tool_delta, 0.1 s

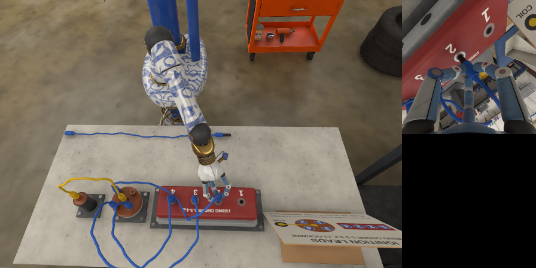R 31 846 258, 23 80 -56, 32 -60 -73, 17, tips 0 -14 145, 17 8 145, -14 8 146. Base. Camera 1014, -3 85 52, 100 3 0

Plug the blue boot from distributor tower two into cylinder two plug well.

R500497503500500500485t500506497i478495489m522495488
